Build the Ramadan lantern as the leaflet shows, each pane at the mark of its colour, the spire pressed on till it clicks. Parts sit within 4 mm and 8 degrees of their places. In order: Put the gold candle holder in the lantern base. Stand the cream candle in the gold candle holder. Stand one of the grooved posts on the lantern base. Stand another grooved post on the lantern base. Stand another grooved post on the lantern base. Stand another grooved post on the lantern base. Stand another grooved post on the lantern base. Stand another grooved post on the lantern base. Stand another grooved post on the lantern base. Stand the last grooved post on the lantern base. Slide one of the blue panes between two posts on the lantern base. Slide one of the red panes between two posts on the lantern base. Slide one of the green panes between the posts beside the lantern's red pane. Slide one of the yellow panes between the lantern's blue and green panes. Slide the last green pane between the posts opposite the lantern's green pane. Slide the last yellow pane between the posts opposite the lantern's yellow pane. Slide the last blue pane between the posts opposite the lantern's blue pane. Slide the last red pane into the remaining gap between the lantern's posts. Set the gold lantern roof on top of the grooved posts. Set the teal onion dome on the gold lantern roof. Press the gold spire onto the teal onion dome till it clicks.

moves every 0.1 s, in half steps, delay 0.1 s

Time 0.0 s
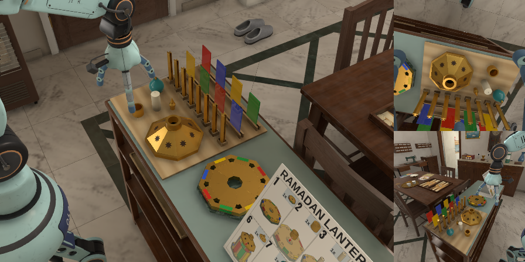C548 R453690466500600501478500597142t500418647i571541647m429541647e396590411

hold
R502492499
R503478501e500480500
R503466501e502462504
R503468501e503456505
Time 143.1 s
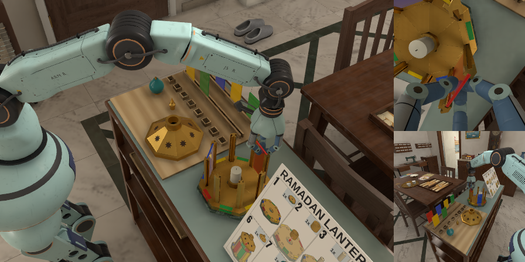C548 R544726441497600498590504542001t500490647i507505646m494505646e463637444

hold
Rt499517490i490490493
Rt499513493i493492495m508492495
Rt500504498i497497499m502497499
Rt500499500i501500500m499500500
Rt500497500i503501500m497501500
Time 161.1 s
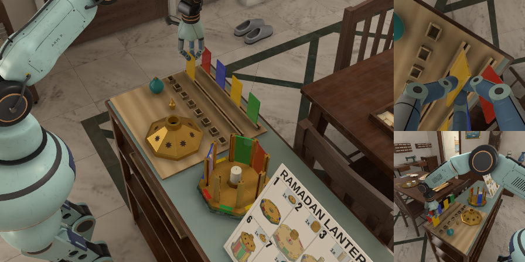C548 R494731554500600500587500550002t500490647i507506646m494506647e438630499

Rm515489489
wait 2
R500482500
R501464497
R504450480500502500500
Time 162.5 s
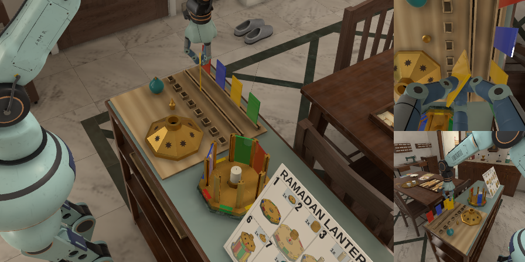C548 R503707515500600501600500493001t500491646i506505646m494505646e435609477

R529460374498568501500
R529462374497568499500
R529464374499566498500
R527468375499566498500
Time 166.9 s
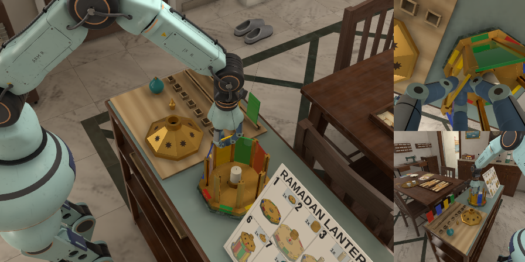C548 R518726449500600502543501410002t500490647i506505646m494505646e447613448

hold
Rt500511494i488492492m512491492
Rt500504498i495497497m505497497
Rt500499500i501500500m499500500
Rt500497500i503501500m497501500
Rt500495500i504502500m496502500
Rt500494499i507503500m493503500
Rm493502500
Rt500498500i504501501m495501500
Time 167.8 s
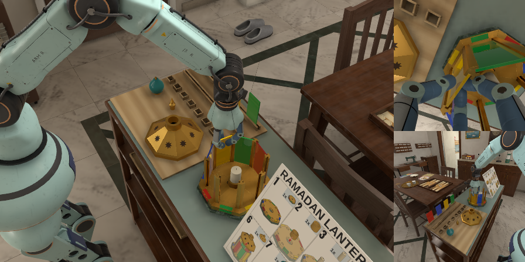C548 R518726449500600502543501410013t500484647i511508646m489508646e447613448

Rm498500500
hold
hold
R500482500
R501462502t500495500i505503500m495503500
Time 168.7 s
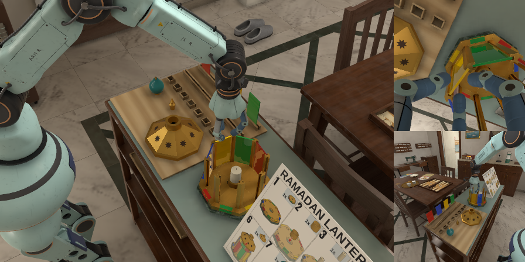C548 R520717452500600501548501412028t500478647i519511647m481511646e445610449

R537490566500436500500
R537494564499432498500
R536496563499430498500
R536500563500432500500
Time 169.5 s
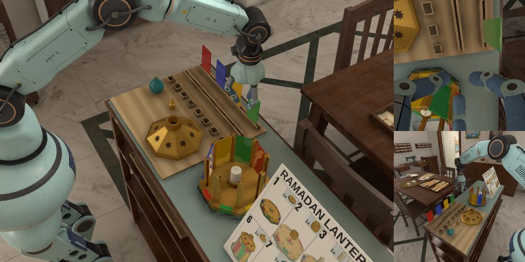C548 R536713481500600501600500498030t500477647i520512647m480511646e456627464

R534514564499436498500
R533518562500440500500
R529526550500458500500
R522530536502476499500
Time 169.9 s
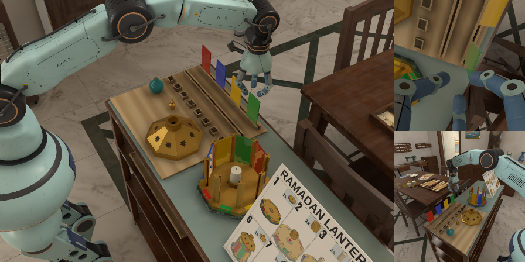C548 R542716493500600500592500540030t500477647i520512647m480511646e460639469

R512528519502490499500
R503526505
R500520500
R500514500
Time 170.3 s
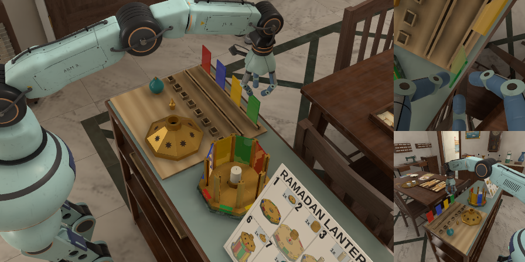C548 R545723498500600500587500550030t500477647i520512647m480511646e463649472

hold
R500502500
hold
hold
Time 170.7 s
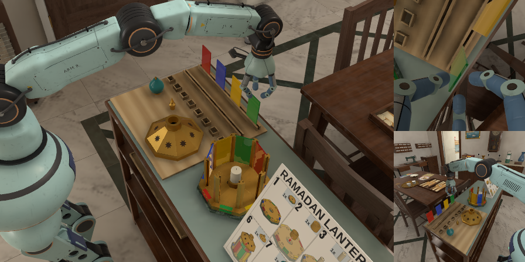C548 R545724498500600500587500550030t500477647i520512647m480511646e464649472

R502520499
R502536499t500505500i496497500m504498500
R502536499
R501526502m504498500
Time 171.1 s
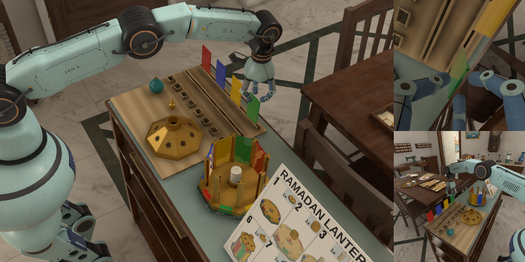C548 R546729498500600500587500550027t500479647i519511647m481511646e464651472

R498516501t500504499i495497498m504498499
Rt500501500i499500500m501499500
hold
Rt500504500i497498500m503498500
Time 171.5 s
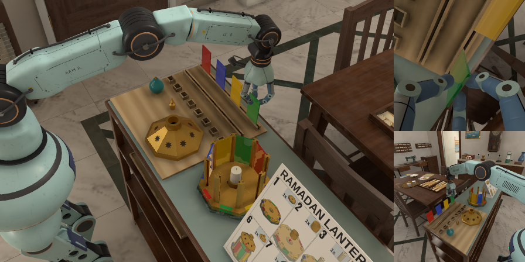C548 R545732498500600500587500550019t500483647i515509646m485509646e464652472

Rt500505500i496498500m504498500
Rt500505500
Rt500505500i496498500m504498500
Rt500505500i496498500m504498500
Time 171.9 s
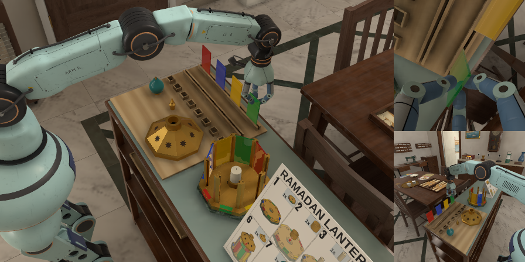C548 R545731498500600500587500550011t500488647i512507647m488507646e464652472

Rt500501500i496497500
Ri500499500m504497500
Rt500499499m505496499
Ri501500499
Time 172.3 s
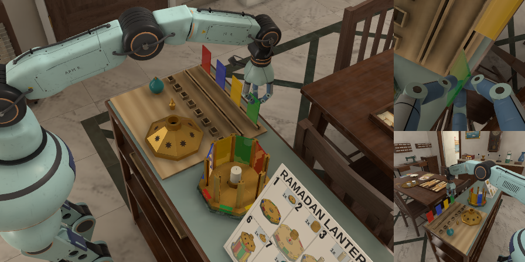C548 R546731498500600500587500550007t500488647i510506647m491506647e464652472

Rm505496499
Rt500507497i493496496m506496496
Rt500512495i487492493m511493493
Rt500516492i483490490m514491489
Ri486491491
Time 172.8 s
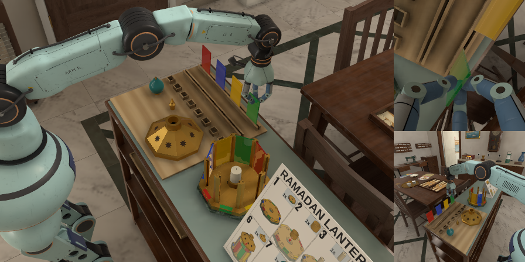C548 R545732498500600500587500550003t500489647i508505645m494505646e464652472

Rm514490490
Rm513490490
hold
R502496499
R502484499
R500466500
R497446495500498500500
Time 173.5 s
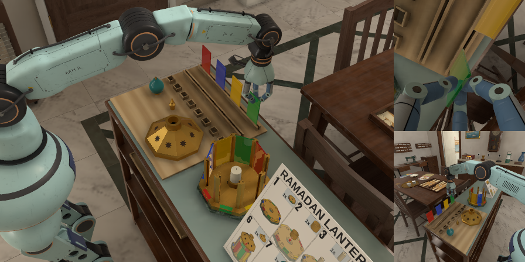C548 R546730498500600500587500550001t500490646i506505645m495504646e464652472

R495430485500496500500t500513493i488490492m512489490
R488418462500490500500i486491491m514491490
R481410436500482500500
R473416415498476501500
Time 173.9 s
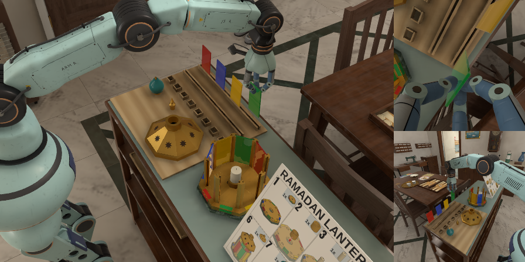C548 R544713492501600501584499555001t500489647i506504645m495504646e460636467

R469428402498472501500
R466438396501470502500
R467446394501472502500
R467452389498472501500
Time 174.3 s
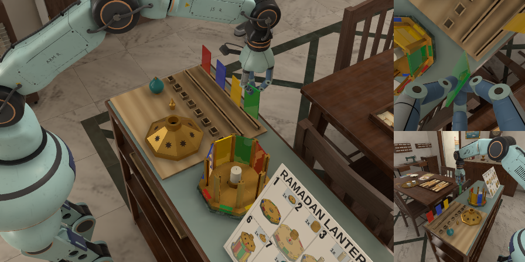C548 R537698471501600501571499571001t500490646i506504645m495504646e451619456

R465458385498470501500
R464464384498470501500
R464470384498470501500
R464478384498470501500
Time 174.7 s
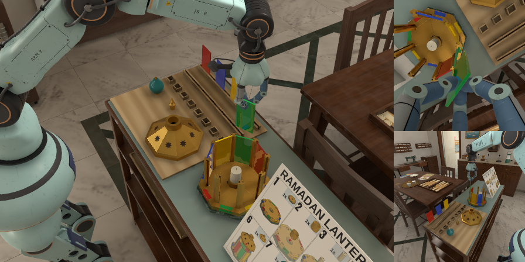C548 R530690446501600500553499585001t500490646i506504645m495504646e443608445

R464486384500472500500
R469498397500478500500
R473508415498484501500
R481516440
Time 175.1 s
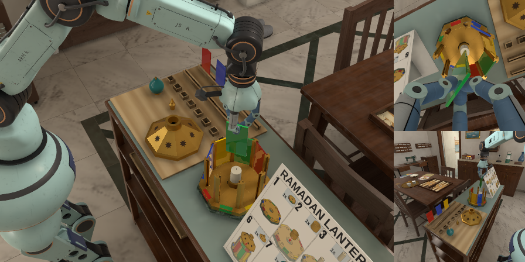C548 R523688425501600501538499593001t500489647i506504645m495504646e439605438

R488522462498496501500
R494524479
R497522490
R498518496
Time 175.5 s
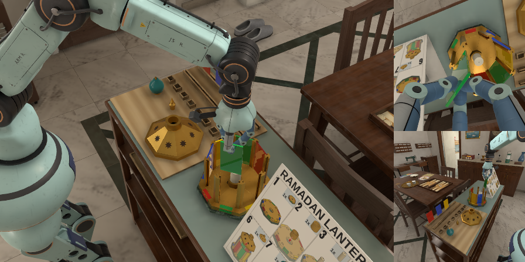C548 R520693415501600500533499594001t500489647i506504645m495504646e439605434

R500512500
R500506500
R500502500
hold
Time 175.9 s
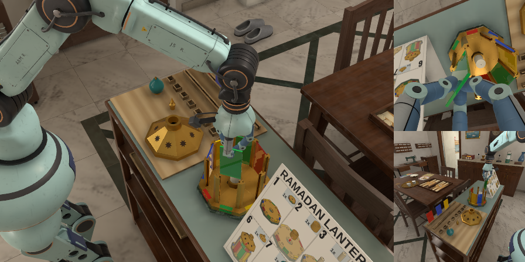C548 R520695415501600500533500594001t500489647i506504645m495504646e439605434

hold
R501502502499498503500
R503506501496498504500
R503506501493498504500
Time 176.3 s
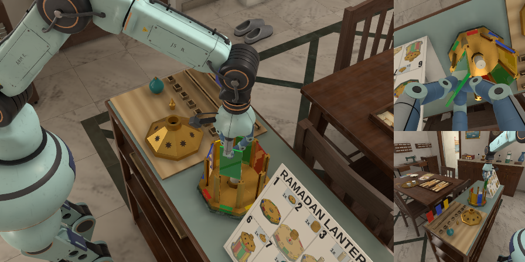C548 R520696415499600499533502594001t500489647i506504645m495504646e440606434

R501504502
R501504502
R500506500
R500506500
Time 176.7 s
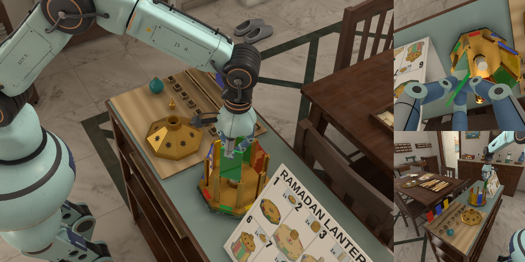C548 R520697415498600497532504595001t500489647i506504645m495504646e441607435

R500508500
R500510500
R500510500
R500508500
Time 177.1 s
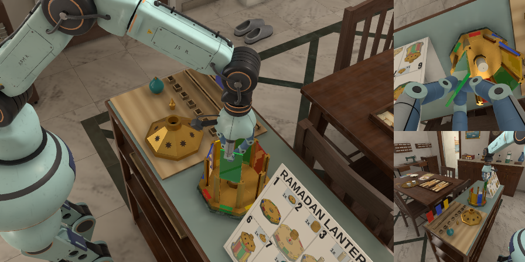C548 R520699415498600497532504595001t500489647i506504645m495504646e441607435

hold
hold
hold
R500516500
R500536500
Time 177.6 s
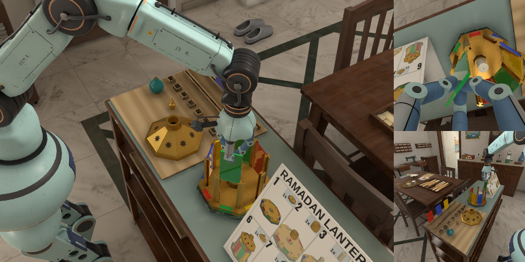C548 R520700415499600497532504595001t500489647i506504645m495504646e442608435

R500556500
R500568500
R500572500
R500572500
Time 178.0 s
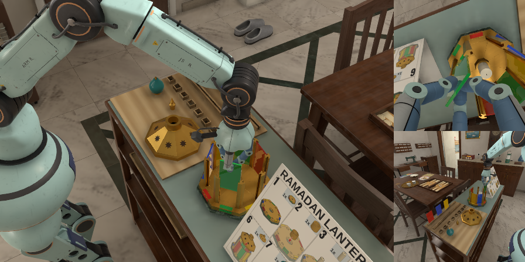C548 R520710415498600497532504595001t500489647i506504645m495504646e445611434

R500560500
R498546501
R498530501
R500518500
